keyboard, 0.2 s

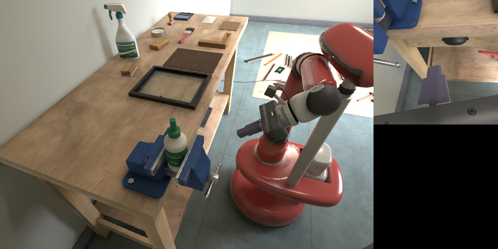R 142 477 432, -78 61 11, 13 -1 99, 0. Camera 1424, -4 71 71, 100 5 0

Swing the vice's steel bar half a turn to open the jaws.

> a11 r5 s29 k1 q6 j1
